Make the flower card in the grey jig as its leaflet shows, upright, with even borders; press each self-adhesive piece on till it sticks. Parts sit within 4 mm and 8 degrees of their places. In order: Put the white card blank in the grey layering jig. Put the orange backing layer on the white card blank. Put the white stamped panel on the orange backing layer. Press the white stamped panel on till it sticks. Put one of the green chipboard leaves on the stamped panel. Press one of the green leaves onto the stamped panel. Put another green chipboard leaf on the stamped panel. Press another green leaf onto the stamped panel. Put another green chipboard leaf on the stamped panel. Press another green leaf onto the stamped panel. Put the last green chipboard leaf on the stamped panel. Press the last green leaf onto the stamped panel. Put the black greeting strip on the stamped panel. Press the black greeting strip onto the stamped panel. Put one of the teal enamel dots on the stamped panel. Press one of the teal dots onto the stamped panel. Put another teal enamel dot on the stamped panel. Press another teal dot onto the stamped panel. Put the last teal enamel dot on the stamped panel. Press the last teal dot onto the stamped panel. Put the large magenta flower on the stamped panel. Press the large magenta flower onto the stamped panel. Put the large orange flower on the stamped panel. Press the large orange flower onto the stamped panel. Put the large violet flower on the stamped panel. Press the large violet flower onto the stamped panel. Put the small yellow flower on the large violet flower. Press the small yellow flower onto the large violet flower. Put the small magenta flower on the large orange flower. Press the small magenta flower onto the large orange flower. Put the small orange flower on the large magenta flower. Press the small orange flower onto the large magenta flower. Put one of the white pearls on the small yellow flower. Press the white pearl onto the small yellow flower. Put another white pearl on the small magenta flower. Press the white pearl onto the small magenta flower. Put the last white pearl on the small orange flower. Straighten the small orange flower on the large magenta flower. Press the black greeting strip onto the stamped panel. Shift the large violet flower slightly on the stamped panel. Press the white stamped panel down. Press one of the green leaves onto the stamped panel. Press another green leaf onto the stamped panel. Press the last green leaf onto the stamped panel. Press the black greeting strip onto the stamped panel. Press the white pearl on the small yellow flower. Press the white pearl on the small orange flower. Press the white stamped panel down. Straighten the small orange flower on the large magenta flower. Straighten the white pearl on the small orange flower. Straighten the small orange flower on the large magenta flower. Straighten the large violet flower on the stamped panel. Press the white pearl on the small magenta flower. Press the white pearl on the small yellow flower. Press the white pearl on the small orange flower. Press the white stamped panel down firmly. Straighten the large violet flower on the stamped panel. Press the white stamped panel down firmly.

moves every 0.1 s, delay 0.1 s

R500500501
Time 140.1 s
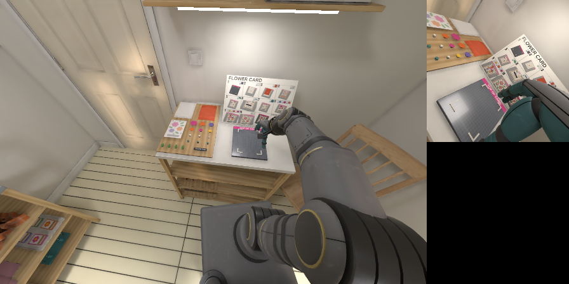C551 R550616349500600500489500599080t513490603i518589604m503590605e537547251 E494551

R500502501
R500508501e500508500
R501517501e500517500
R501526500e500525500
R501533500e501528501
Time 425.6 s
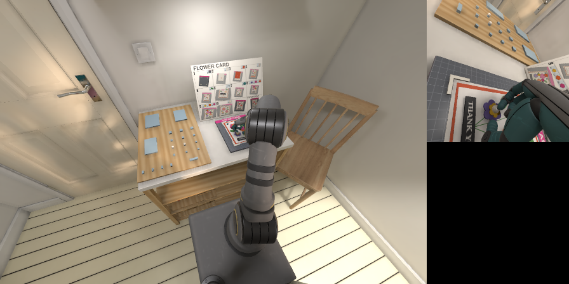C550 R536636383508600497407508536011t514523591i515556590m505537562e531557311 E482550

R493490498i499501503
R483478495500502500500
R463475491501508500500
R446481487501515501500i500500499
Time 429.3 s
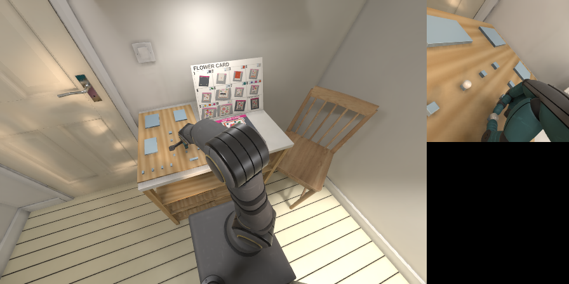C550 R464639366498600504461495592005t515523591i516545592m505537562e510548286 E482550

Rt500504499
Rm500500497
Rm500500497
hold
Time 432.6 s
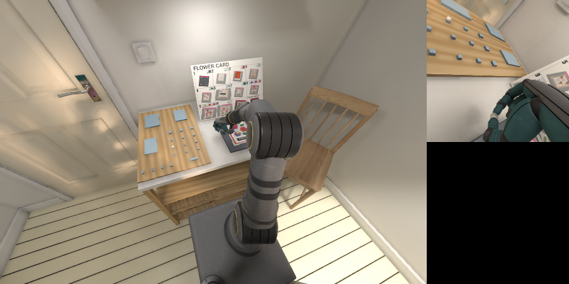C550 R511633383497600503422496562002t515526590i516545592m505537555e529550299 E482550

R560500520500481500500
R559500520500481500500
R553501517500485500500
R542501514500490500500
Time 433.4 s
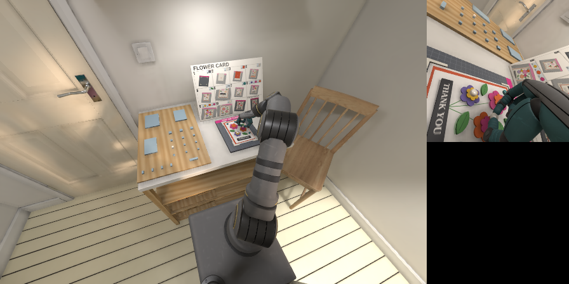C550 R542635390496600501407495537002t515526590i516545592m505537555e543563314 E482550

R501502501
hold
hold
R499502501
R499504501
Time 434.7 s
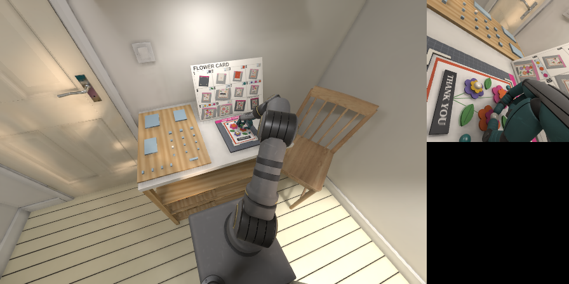C550 R543638391496600502407496537004t515525590i516546592m505537556e544565315 E482550

Rt499492502i498512500m500500504
Rt499493501i498512500m500500505
Ri499505500m500500505
R500499500t500499500i500499500
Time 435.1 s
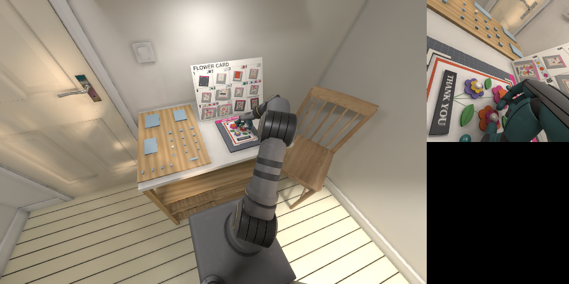C550 R543638391496600501407496537016t514518591i515557592m505537559e544565315 E482550

R500493500t501504499
R500488500t501506499m500500501
R500489501
hold
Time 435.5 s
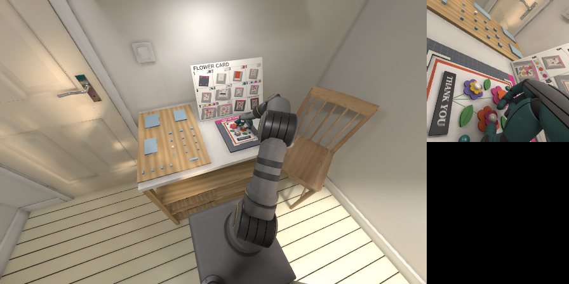C550 R543637391496600501407496537014t514519590i515556592m505537562e544564315 E482550

hold
R500498500
hold
hold
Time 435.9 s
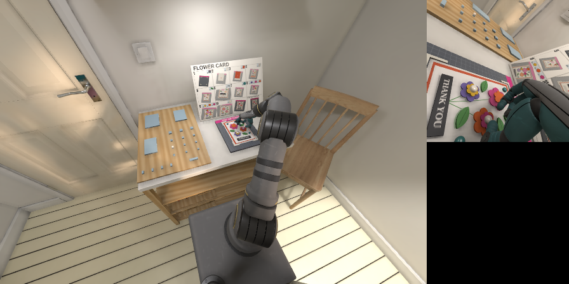C550 R543635391496600502407496537012t514522590i515556592m505537562e543564315 E482550

R500500500
hold
R504501499499499496500
R511502496496499490500
R513504495495500487500
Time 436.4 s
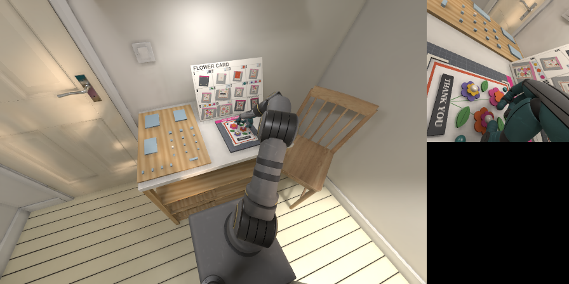C550 R544635390498600501407497537012t514522590i515556592m505537562e543564315 E482550

R510507496
R506507498
hold
hold
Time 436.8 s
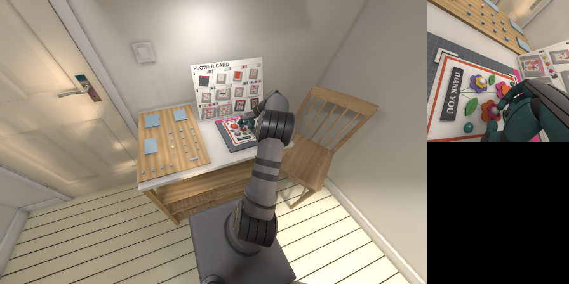C550 R547637389507600497407508537011t514522590i515556591m505537562e542564315 E482550

hold
R494490497i499501502
R484478494500501500500
R464475488500505500500
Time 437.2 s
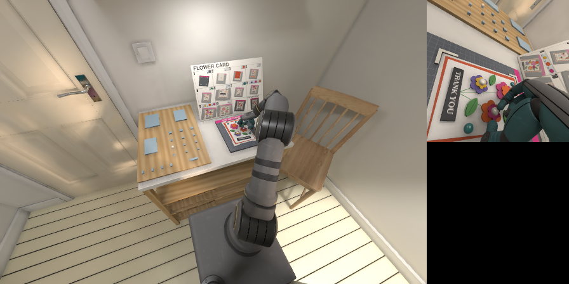C550 R546636389508600497407508537011t514522590i514556592m505537562e542563315 E482550

R447481483501511501500
R434490479501515501500i500500499
R429496477501518501500
R427498476501519502500
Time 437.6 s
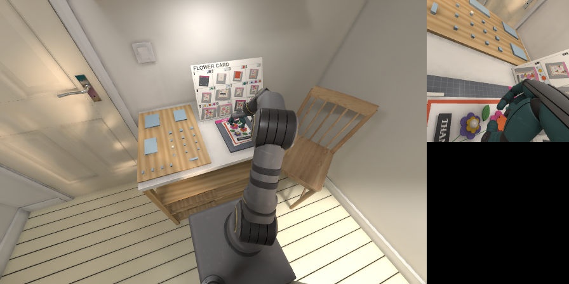C550 R530630384507600497412507547012t514522590i514557592m505537562e536556306 E482550

R427499476501519502500
R427499476501519502500
R427500476502519502500
R427500476502519502500
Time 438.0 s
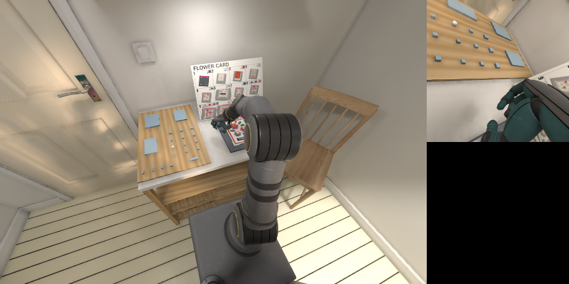C550 R505629379505600497424506565012t514522590i514557591m505537562e527548296 E482550

R427499477502519502500
R427499477502520502500
R426499477502520502500
R426499476502520503500
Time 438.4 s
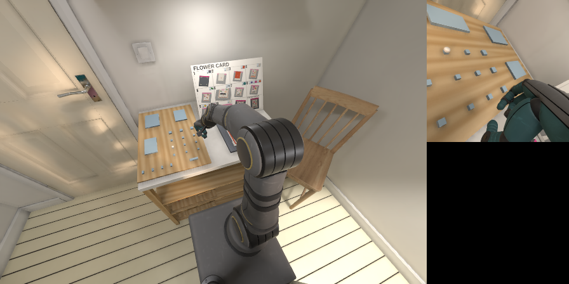C550 R482629372504600498439504579012t514522590i514557591m505537562e523546289 E482550

R426500477502519503500
R428506478502517503500
R433514479502513502500
R451513485502509502500
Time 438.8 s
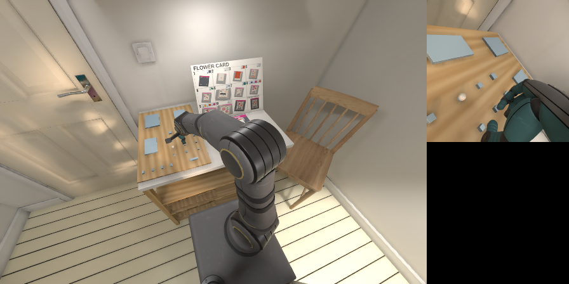C550 R459630364501600499456502590012t514522590i514557591m505537562e516547287 E482550

hold
hold
hold
hold
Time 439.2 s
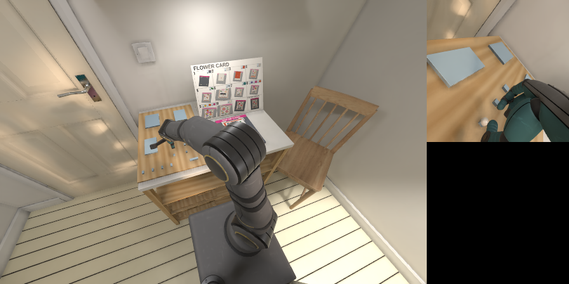C550 R450633362500600500461500592012t514522590i514557591m505537562e509549288 E482550

R500500500
hold
R501501500
R502508501502500501500
R502515501504500502500
R502518501
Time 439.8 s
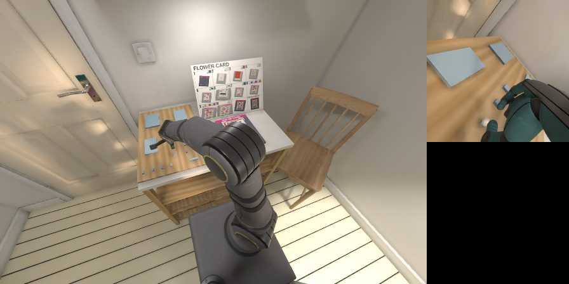C550 R450634361500600501461499592012t514522590i514557591m505537562e509549288 E482550

R502516500
hold
R501505500
hold
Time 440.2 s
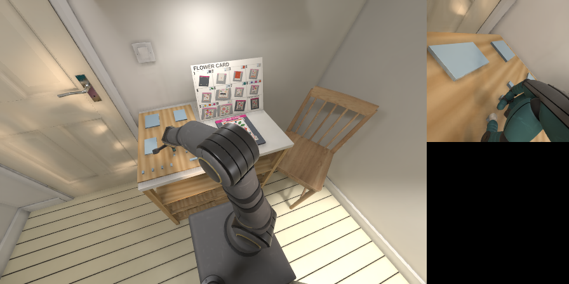C550 R450639362498600504461496592012t514522590i514557591m505537562e506550288 E482550

Rt500502500i500498500
Rt500504500i500495500
hold
Rt500503500i500495500
